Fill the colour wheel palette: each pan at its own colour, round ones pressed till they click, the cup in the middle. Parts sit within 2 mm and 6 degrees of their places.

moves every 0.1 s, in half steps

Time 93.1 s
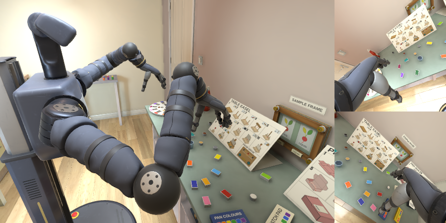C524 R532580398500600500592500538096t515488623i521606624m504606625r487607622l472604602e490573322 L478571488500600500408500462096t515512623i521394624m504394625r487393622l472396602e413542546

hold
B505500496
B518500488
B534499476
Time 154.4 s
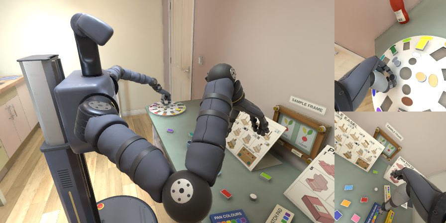C524 R557580386500600500597500524096t515488623i521606624m504606625r487607622l472604602e505574317 L493644615500600500408500462010t516471625i516436625m506455563r490457556l478458551e411565564

Lt500502500i500499500
L500498500t500503500i500498500
L500486500t500503500i500496500
L502474501t500507500i500492500m500501503r500502502l500501501
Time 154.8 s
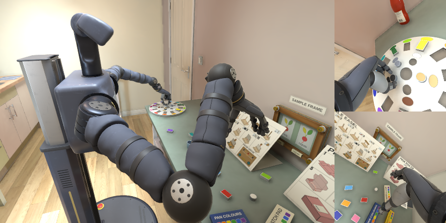C524 R557580386500600500597500524096t515488623i521606624m504606625r487607622l472604602e505574317 L493642615500600500408500462015t515474625i516433626m506455563r490457556l478458551e411565564

L517474507t500507500i500492500m500501506r500503504l501503503
L531482516m500500506r500502506l501502505
L532496517m500500506
L525506512i499500500m500500505r500500503l500500502e534500500
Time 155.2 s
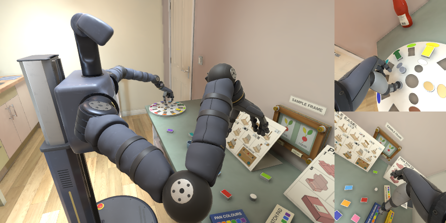C524 R557580386500600500597500524096t515488623i521606624m504606625r487607622l472604602e505574317 L499639618500600500408500462024t515480625i516426626m506456571r490460562l479461556e416566564

L513514506m500500504r500500502l500500502
L503516503r500500502
L497522501r500500502l500500502
L499524502m500500501r500500502
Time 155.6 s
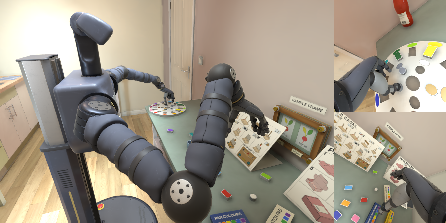C524 R557579385500600500597500524096t515488623i521606624m504606625r487607622l472604602e504574317 L500641619500600500408500461025t516481624i515426626m506456574r490460564l478461558e419566564

L500534500t499499500r500500502l501500502
L498540499
L497542501t499498500
L497540501
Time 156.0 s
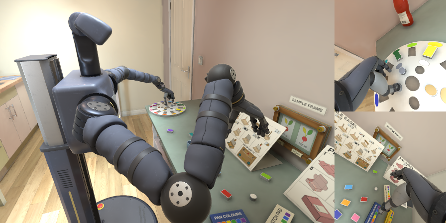C524 R557580384500600501597500524096t515488623i521606624m504606625r487607622l472604602e504574317 L500642618500600499408499461025t515482624i515426626m507456574r490460566l479461560e421567564

Lt499498501
Lt499497501
L497534501
L497518501
L497500501
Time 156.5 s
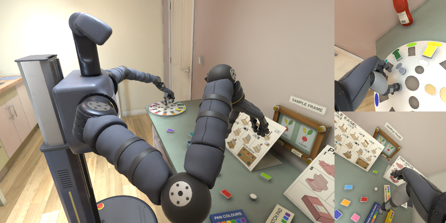C524 R557580385500600501597500524096t515488623i521606624m504606625r487607622l472604602e504574317 L500642618499600499408499461025t515481624i515426626m507456574r490460566l479461560e421567564

L501482498
L502468492
L509470471t500501500
L520482452t501501500
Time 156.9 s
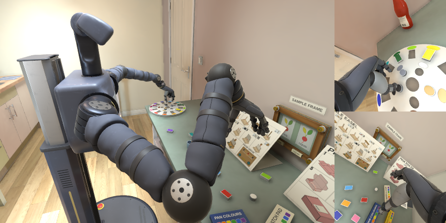C524 R557579386500600500597500524096t515488623i521606624m504606625r487607622l472604602e505574317 L501637616500600500408500462023t514479625i515426626m507456574r490460566l479461560e417565564

L533494429
L541498412
L544498403t500501500
L544498403
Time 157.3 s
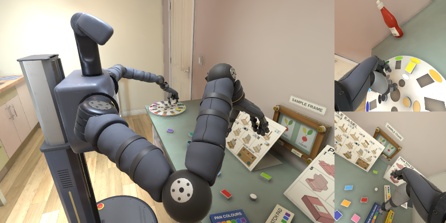C524 R557579386500600500597500524096t515488623i521606624m504606625r487607622l472604602e504574317 L508636598500600500408500462024t515480625i515426626m507456574r490460566l479461560e414563564

Re500502500 L544498403e516492501
L544500403
L546500403
L544502403
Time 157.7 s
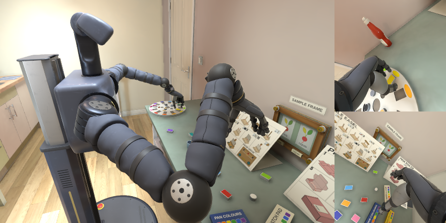C524 R557579386500600500597500524096t515488623i521606624m504606625r487607622l472604602e505574317 L518636577500600500408500462024t515480625i515426626m507456574r490460566l479461560e419563564

L544500403
L544500403
L544500403e556498495
L544500403e561494492
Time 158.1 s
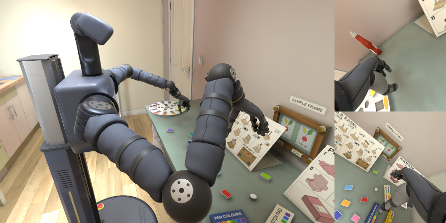C524 R557579386500600500597500524096t515488623i521606624m504606625r487607622l472604602e505574317 L526636559500600500408500462024t515480625i515426626m507456574r490460566l479461560e429563564

L544500403
L543500405
L543500405
L544500403
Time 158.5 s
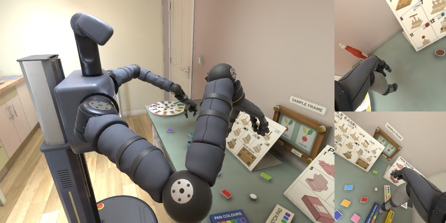C524 R557579386500600500597500524096t515488623i521606624m504606625r487607622l472604602e505574317 L536636536500600500408500462024t515480625i515426626m507456574r490460566l479461560e443564560

L544500403e579504469
L544502403e579502464
L544504403e579508458
L541510406e579512452
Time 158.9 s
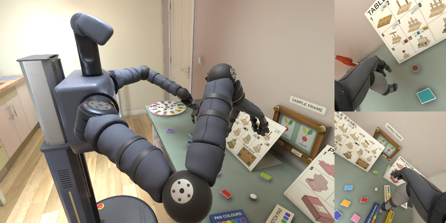C524 R557579386500600500597500524096t515488623i521606624m504606625r487607622l472604602e505574317 L544636517500600500408500462024t515480625i515426626m507456574r490460566l479461560e460565552

L537516419
L529524436
L520524458
L511520478
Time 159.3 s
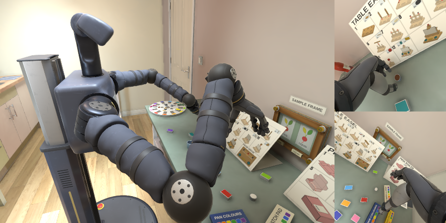C524 R557580385500600500597500524096t515488623i521606624m504606625r487607622l472604602e505574317 L551640501500600500408500462024t515480625i515426626m507456574r490460566l479461560e472569544

L504516495
L501512503
L501506504
hold
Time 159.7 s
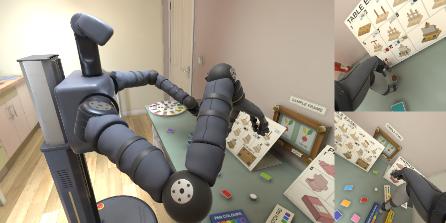C524 R557579386500600500597500524096t515488623i521606624m504606625r487607622l472604602e505574317 L552643500500600500408500462024t515480625i515426626m507456574r490460566l479461560e473570543

hold
L500514500t500495500i500505500
L500526500t500494500i500506500
L500522500t500494500i500506500
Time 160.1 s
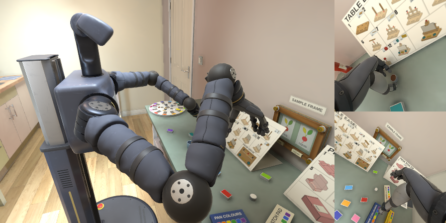C524 R557580386500600500597500524096t515488623i521606624m504606625r487607622l472604602e505574317 L552646500500600500408500462018t515477625i515430626m507456574r490460566l479461560e473572542

L499510502t500495500i500506500
Lt500495500i500506500
Lt500495500i501506500
Lt500499500i500502500
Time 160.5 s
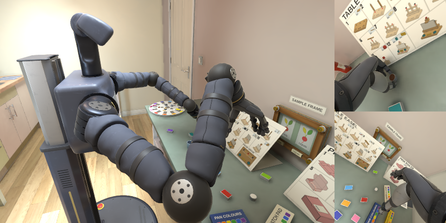C524 R557580386500600500597500524096t515488623i521606624m504606625r487607622l472604602e505574317 L552648500500600500408500462011t515472625i515436626m507456574r490460566l479461560e473573542

Lt500494498i501507498m500500499r500500499l500500499
Lt501489497i502512496m500500497r500500497l500500498
L500496500t501485495i502515495l500500497
L497482501m500500497r500500497
L495468509t501485496m500500497r500500497l501499497e493476510
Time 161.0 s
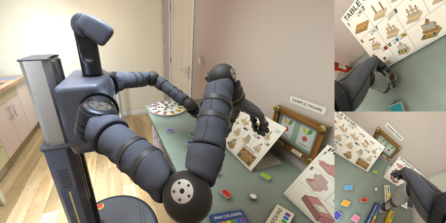C524 R557580386500600500597500524096t515488623i521606624m504606625r487607622l472604602e505574317 L552646500500600500408500462009t515471624i515437625m507456571r490460563l479461557e472572543

L483458526m500500497r500500497
L469456545i502515496m500500497r500500497l501499498
L454464569m500500497r500500497l500500498
L445474585
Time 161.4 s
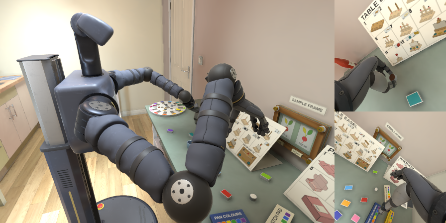C524 R557580386500600500597500524096t515488623i521606624m504606625r487607622l472604602e505574317 L545637512500600500408500462009t515471624i515437626m507456567r490460559l479460553e464566550

L438484594m500500497r500499498l500500498e410480551
Re499496497 L436492593e406484543
L438498594e404494536
L438500594m500499498r499499499l500499499e404494530
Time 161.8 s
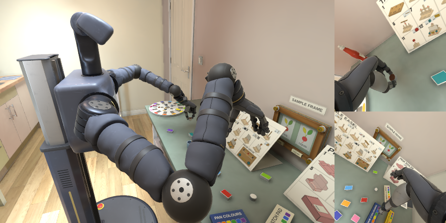C524 R557579386500600500597500524096t515488623i521606624m504606625r487607622l472604602e504573317 L533635529500600500408500462009t515471624i515437626m507456564r491459557l479460552e444564560

L436502593e411494522
L439500592e408494517
L439498592r500499499l500499500
L438500594
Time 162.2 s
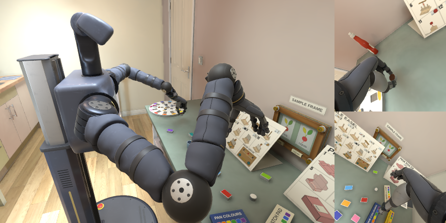C524 R557579386500600500597500524096t515488623i521606624m504606625r487607622l472604602e504573317 L520636550500600500408500462010t515471624i515437626m507455563r490458556l478459551e424563564

L438500594
L438500594
L438500594
L438500594
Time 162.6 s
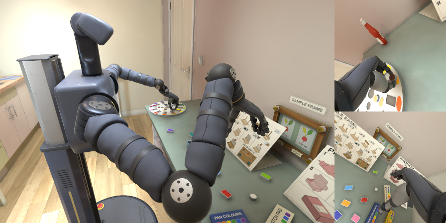C524 R557580386500600500597500524096t515488623i521606624m504606625r487607622l472604602e504573317 L507636570500600500408500462010t515471624i515437626m507455563r490457556l478458551e408563564

L438500594
L438500594
L438504594
L439508590
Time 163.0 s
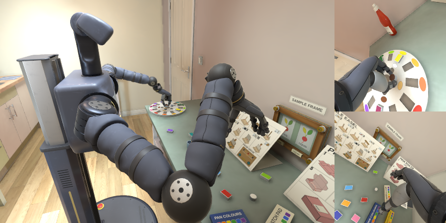C524 R557580386500600500597500524096t515488623i521606624m504606625r487607622l472604602e504573317 L492636593500600500408500462010t515471624i515437626m507455563r490457556l478458551e398562562

L448516578
L459522562
L474522542
L486518523502500501500
